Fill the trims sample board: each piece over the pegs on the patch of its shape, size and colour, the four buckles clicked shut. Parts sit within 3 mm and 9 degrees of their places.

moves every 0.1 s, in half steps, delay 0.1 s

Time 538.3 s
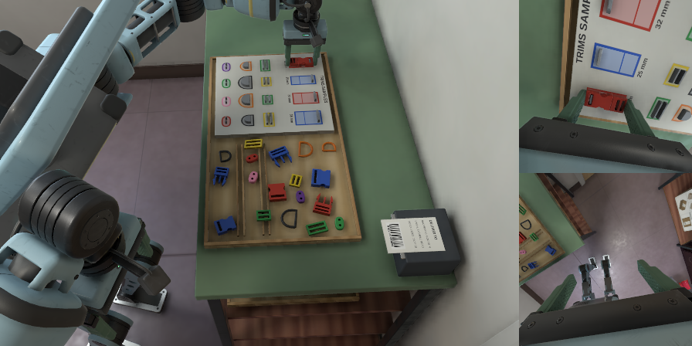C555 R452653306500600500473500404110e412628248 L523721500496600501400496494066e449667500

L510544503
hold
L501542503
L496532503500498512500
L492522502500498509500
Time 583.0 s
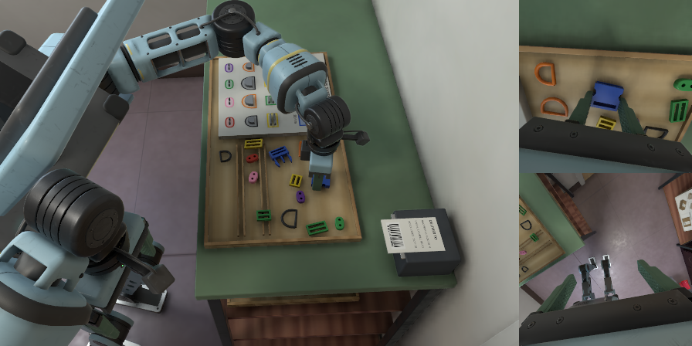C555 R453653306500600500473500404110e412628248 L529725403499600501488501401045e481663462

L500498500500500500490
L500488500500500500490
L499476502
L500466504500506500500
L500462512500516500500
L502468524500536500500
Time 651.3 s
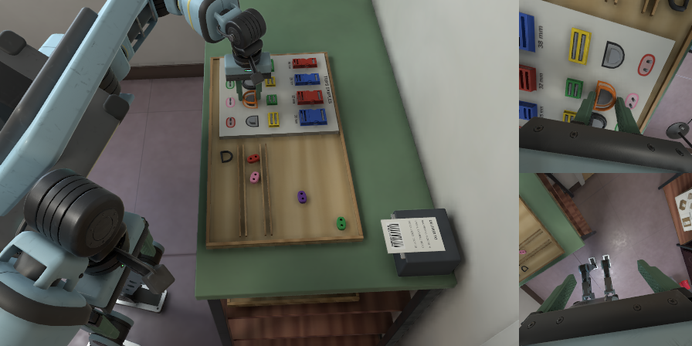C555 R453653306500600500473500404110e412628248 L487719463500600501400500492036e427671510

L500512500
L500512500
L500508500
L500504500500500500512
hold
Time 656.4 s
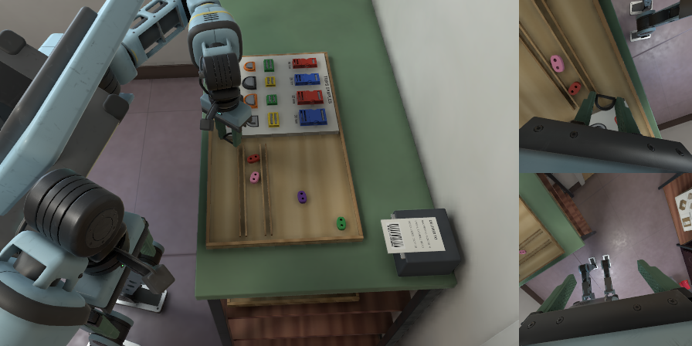C555 R453653306500600500473500404110e411627248 L478715426500600500411500546036e452666498

L519496527500412500500
L519496527500412500500
L519498527500412500500
L518500526500412500500
L517500528500412500500e484498512
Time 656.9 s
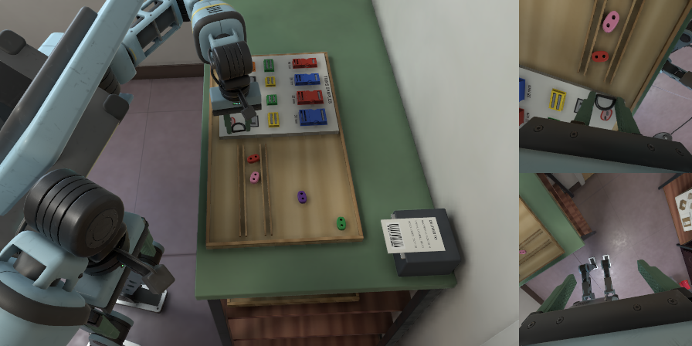C555 R453653306500600500473500404110e411627248 L483714434500600500409500459036e448667501

L519500527500412500500e485498510
L519502527501412498500e489500508
L519504527500412500500e489504508
L518504526500412500500e489504508
L518506526500416500500e490504506
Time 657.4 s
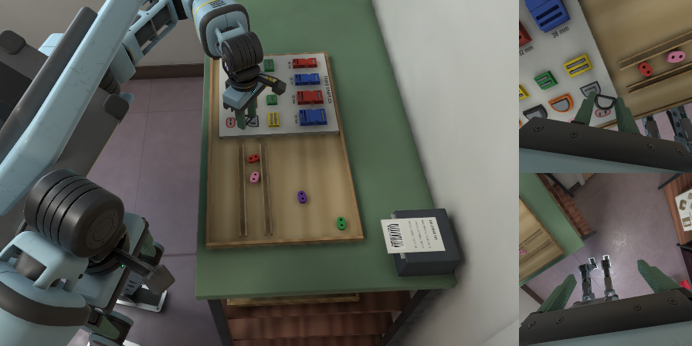C555 R453653306500600500473500404110e411627248 L488715441500600500468500405036e444667503

L518508526501424498500e492502507
L515510522500442500500e493502505
L512510516500462500500e494502503
L507506508500482500500
L503502504500494500500
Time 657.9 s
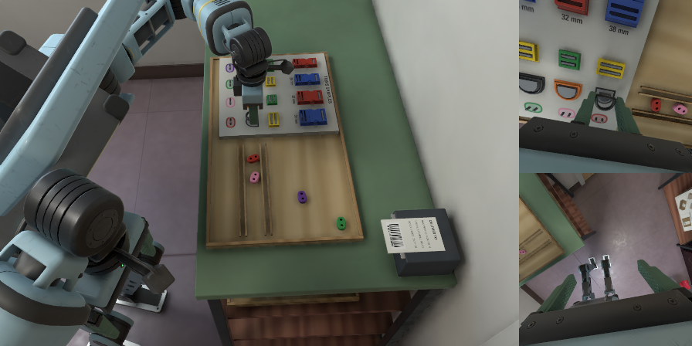C555 R453653306500600500473500404110e411627248 L491717446500600501506501400036e442668504

hold
hold
L500506500502500501500
L500512500
L500514500501500503500
L498514499
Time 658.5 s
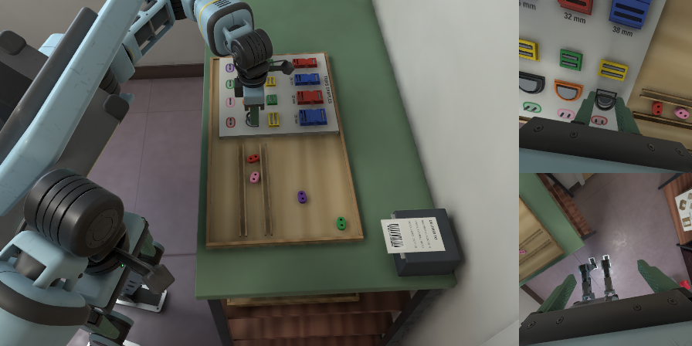C555 R453653306500600500473500404110e411627248 L491719446499600501507502400036e443668504

L498514499
L500512500
L500508500
L500504500500500500510
hold
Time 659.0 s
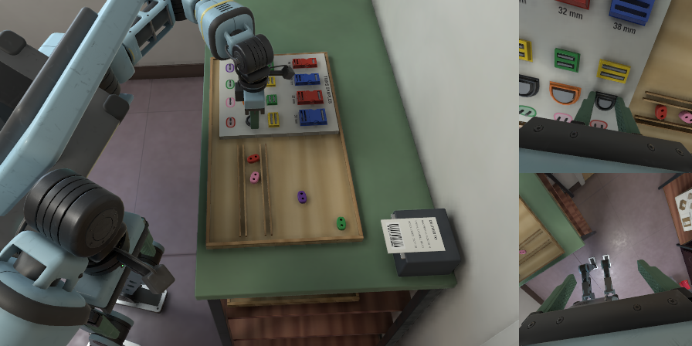C555 R453653306500600500473500404110e411627248 L491721446498600501507502400044e443669504

hold
hold
hold
L500490500
L501478498
L509462484500506500500
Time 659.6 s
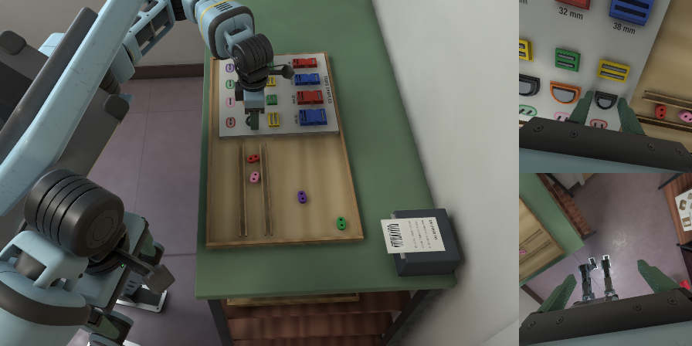C555 R453653306500600500473500404110e411627248 L491719446498600501507501400046e443668504

L518456464500514500500
L533464436500534500500
L544478413498552499486e582476443
Re503504499 L549490401498566499500e587476430
L550496399500572500500
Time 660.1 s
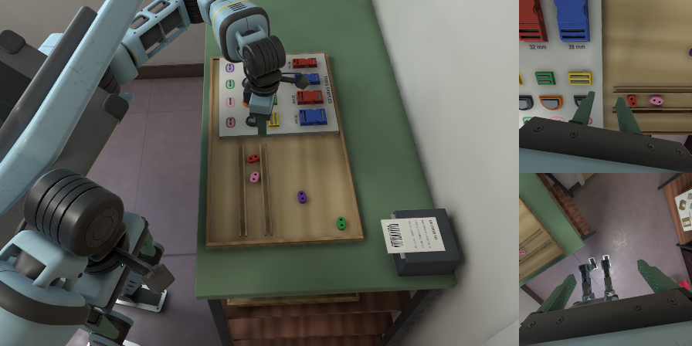C555 R453653306500600500473500404110e411627248 L500711428499600501470501404032e460663492

L550504399500574500500
L552506399498574499500
L551512400498574499500
L550514402498574499500e553500413
L543518414498572499500e541500418
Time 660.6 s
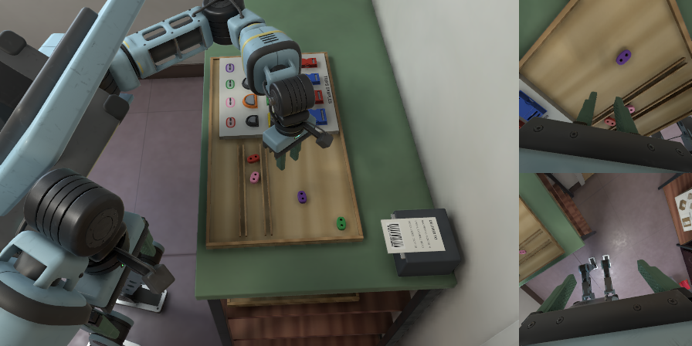C555 R453654306500600500473500404110e412628249 L514714401499600501416500445032e479663468

L535518433498568499500e531504433
L524516454498552499500
L512518475501536498500
L509506489499518497500
hold
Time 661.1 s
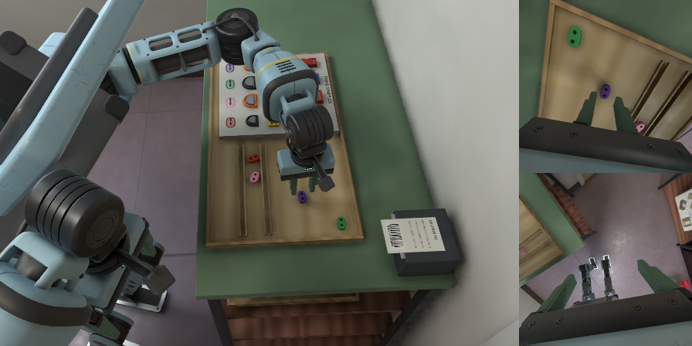C555 R453653306500600500473500404110e412628248 L520718389500600501401500485032e484664457

hold
hold
hold
L500508500
L500518500
L500526500
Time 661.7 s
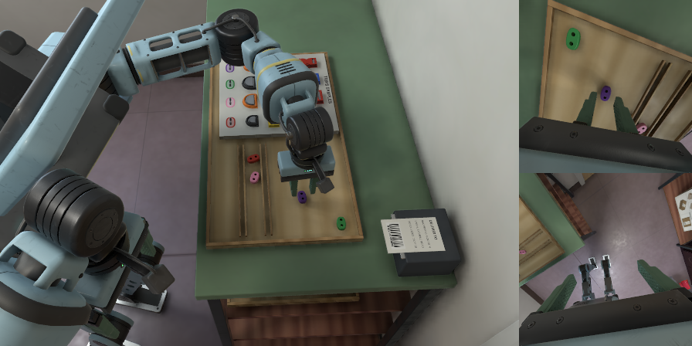C555 R453653306500600500473500404110e412628248 L520720389500600501401500484032e484665457

L500528500
L500524500
L500516500
L500508500
L500504500
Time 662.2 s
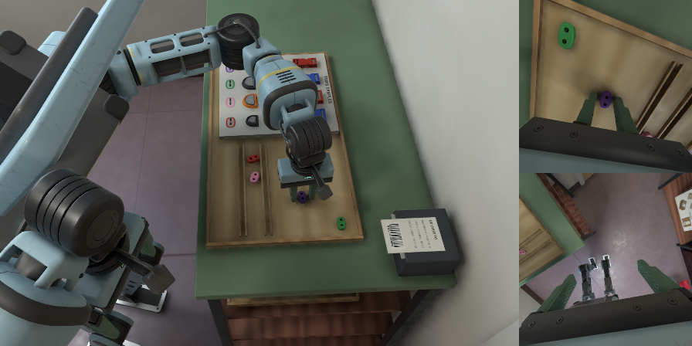C555 R453653306500600500473500404110e412628248 L520725389500600501401500484032e484667457

L500502500
L500502500500500500469
hold
hold
hold
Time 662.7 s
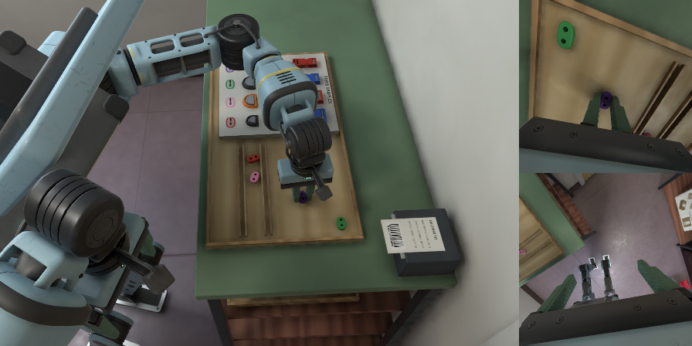C555 R453653306500600500473500404110e412628248 L520725390500600501401500484019e484668457

L500498500
L500488500
L499476502
L491462516
L483456534
L474462563499502502500
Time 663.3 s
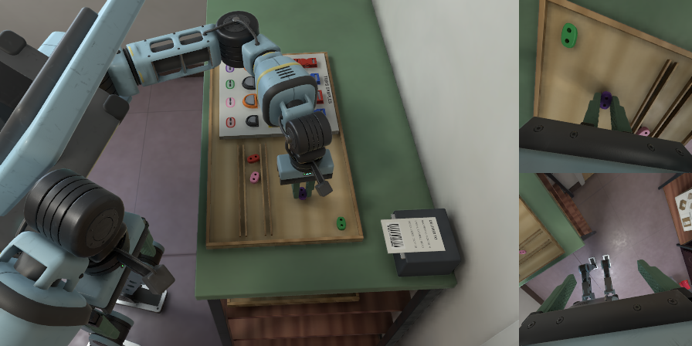C555 R453654306500600500473500404110e412628248 L518719392500600501401500484019e482665461

L464474585
L459482594500502500500
L458488596e445494586
L458492596502502501500e438496582
L457494597
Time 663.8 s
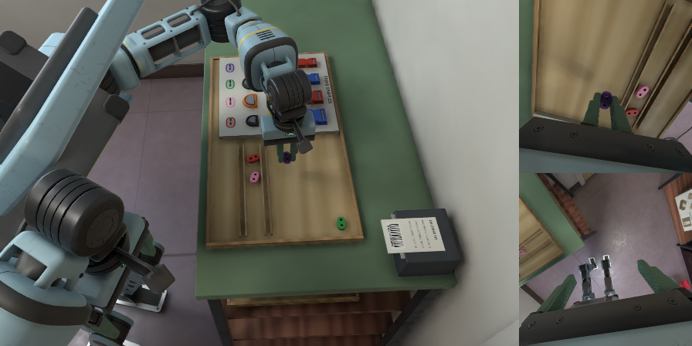C555 R453654306499600500473500404110e412628248 L507713417500600500401500486019e469664483

L458494596500502500500
L458498596499504502500
L458498596
L458500596502502501500
L458500596
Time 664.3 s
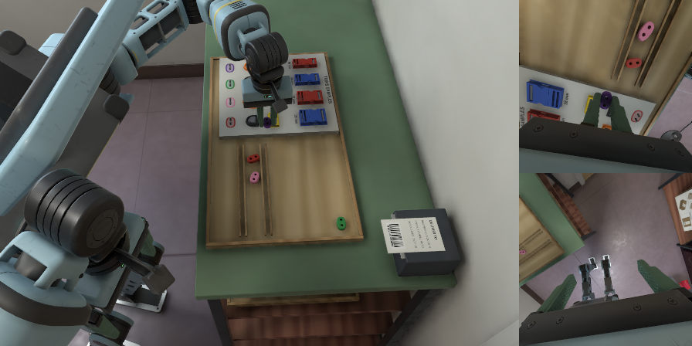C555 R453654306500600500473500404110e412628248 L496712443500600500401500489019e447667502

L458500596502502501500
L458502596
L461504595500502500500
L458506596500504500500e407516526
L458508596e410518521
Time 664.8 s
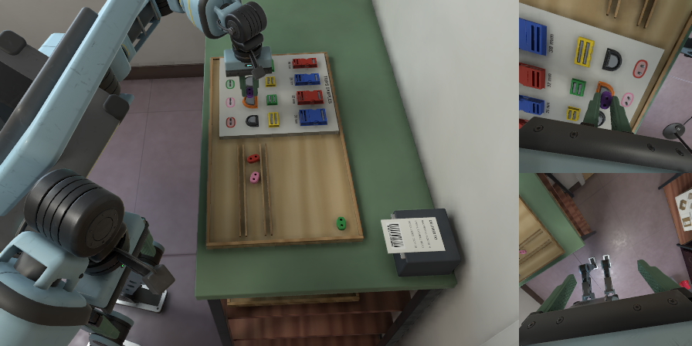C555 R453653306500600500473500404110e412628248 L486713466500600500400500490019e422671511

L459508594e414518514
L462508593500502500500e420516508
L464512585e431514505
L469514572502502501500e444510501
L479512550e463506500
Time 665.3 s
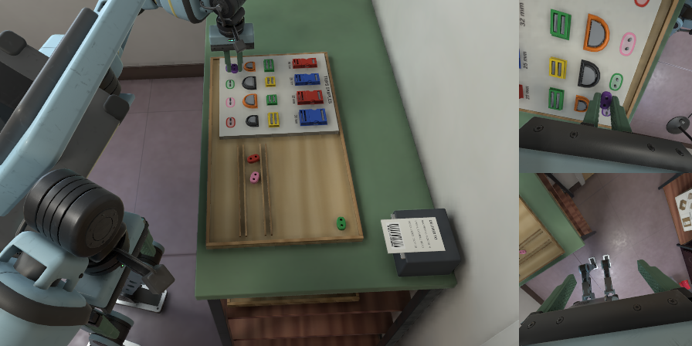C555 R453653306500600500473500404110e412628248 L474716492499600500400499493019e402675513

L486508529502502501500e477502501
L495504513e491502500
hold
hold
hold
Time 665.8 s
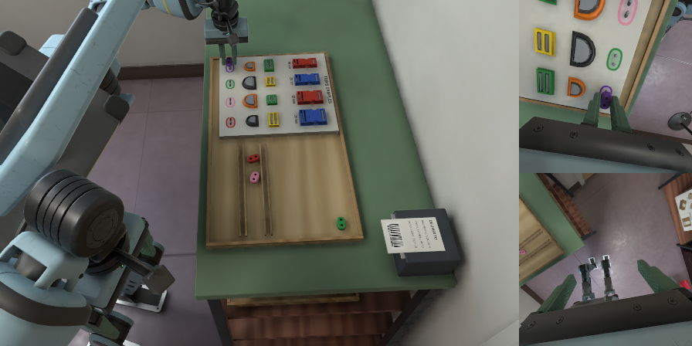C555 R453653306500600500473500404110e412628248 L472717496499600501400499494019e399675513

L500506500
L500512500
L500514500501500498500
L500514500
L500514500
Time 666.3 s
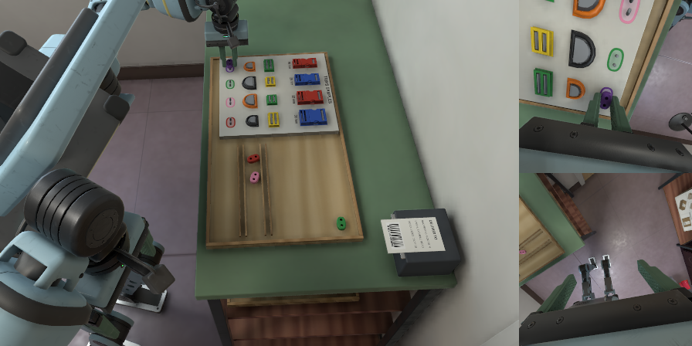C555 R453653306500600500473500404110e412628248 L472720496499600501400500494019e398675513

L500512500
L500508500
L500504500500500500513
hold
hold
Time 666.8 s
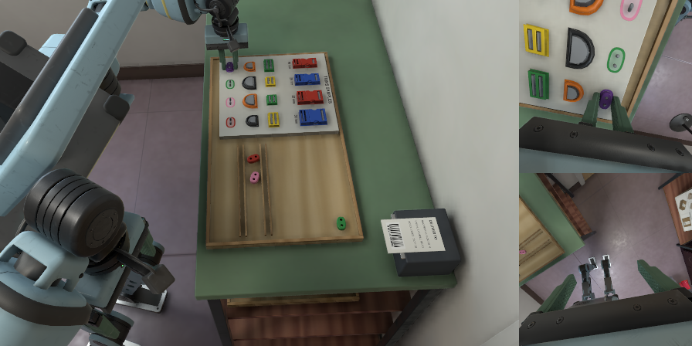C555 R453653306500600500473500404110e412628248 L472721496500600501400500494032e398675513

hold
L500498500
L500488500
L502478497
L510468483
L522462462
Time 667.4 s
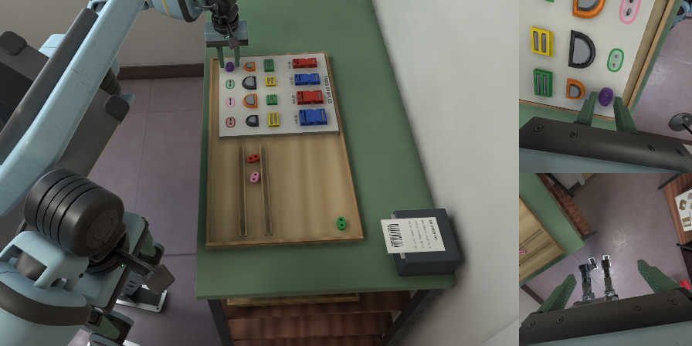C555 R453653306500600500473500404110e412628248 L474716493500600501400500494032e400674513

L539468430500502500500
L551480405
L559488391
L562492386
L563494384
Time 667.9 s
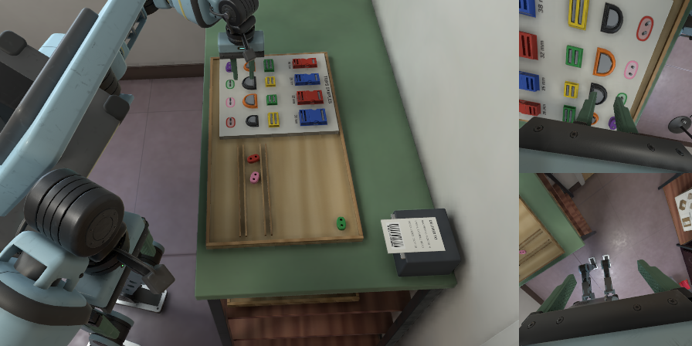C555 R453653306500600500473500404110e412628248 L488712467500600502400500494032e424670511

L563496384497502501500
L563500384e616482453
Re498496499 L565500385e611478441
L564500387e606478433
L562502386
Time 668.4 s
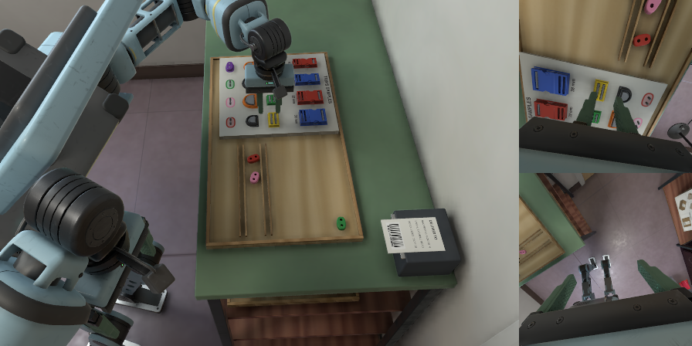C555 R453654306500600500473500404110e411627248 L504712439499600501400499495032e455665497

L563502384501502498500
L563504384
L563506384
L565508385e568490396
L565508385498502499500
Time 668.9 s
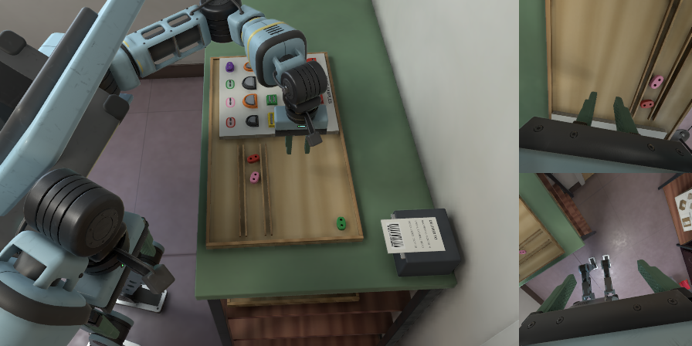C555 R453653306500600500473500404110e411627248 L523713405499600501400499496032e477663470

L564508387
L562512390
L560512394
L550514411
L539514430499502497500
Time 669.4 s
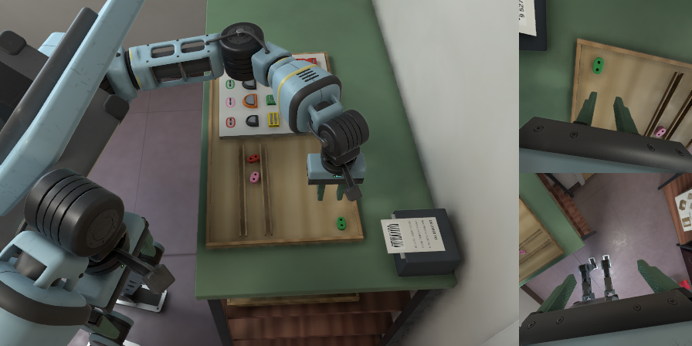C555 R453653306500600500473500404110e411627248 L536716379499600501400499497032e488664438

L528510454
L517508473
L509504489
L504502497
hold
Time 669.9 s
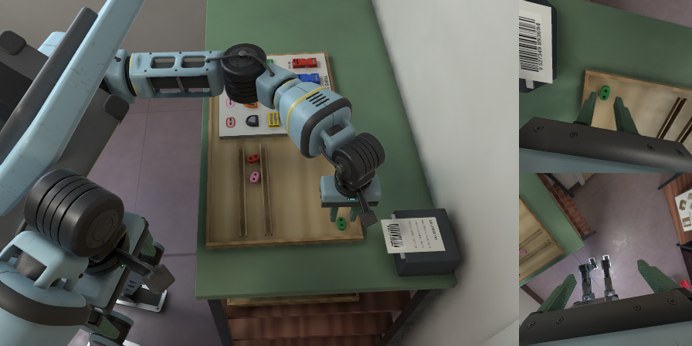C555 R453653306500600500473500404110e411627248 L540718372500600501400500498032e488665428

hold
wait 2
L502510501499502502500
L502520501
L502526501
L500526500
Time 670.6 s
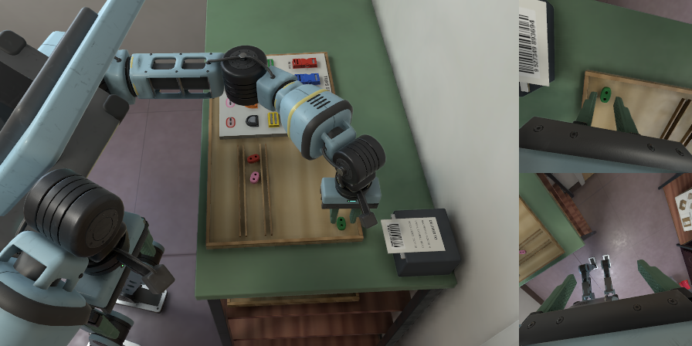C555 R453653306500600500473500404110e411627248 L541721372499600500400499499032e488667428

L500524500
L500518500
L500510500
L500504500500500500469
hold
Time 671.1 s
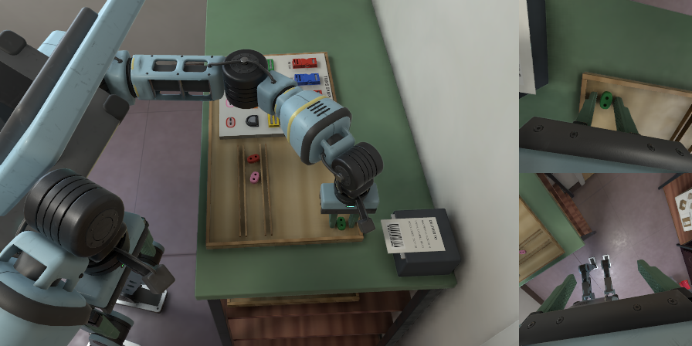C555 R453653306500600500473500404110e411627248 L541725372499600500400499499020e488669428

hold
hold
L500498500
L500490500
L498478503
L488464516
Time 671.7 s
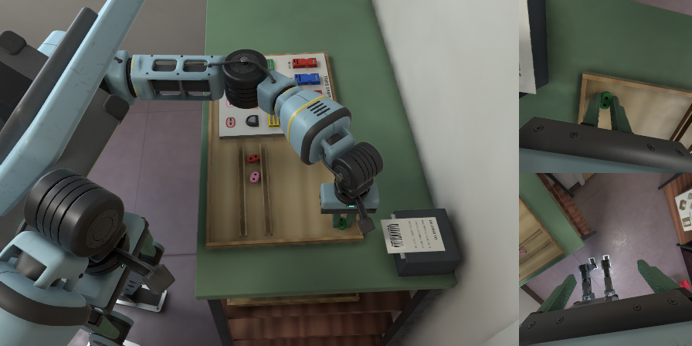C555 R453653306500600500473500404110e411627248 L541724372500600500400500499019e488668429

L478454536
L461460565500498500500
L445470591
L434482605e472490628
L430486612e459490626
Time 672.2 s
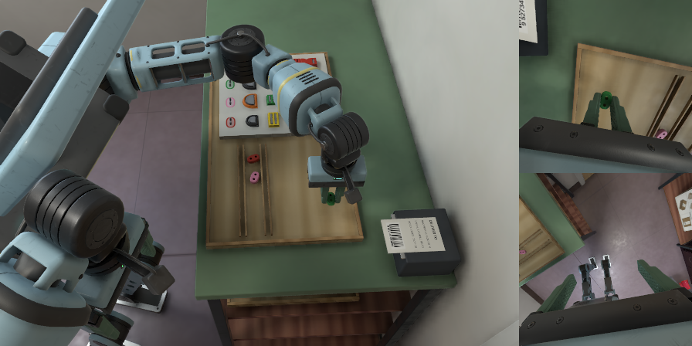C555 R453654306500600500473500404110e411628249 L529714391501600500400501498019e485663454

L427492613501498503500
L430492612
L427504613
L430498612
L430498612
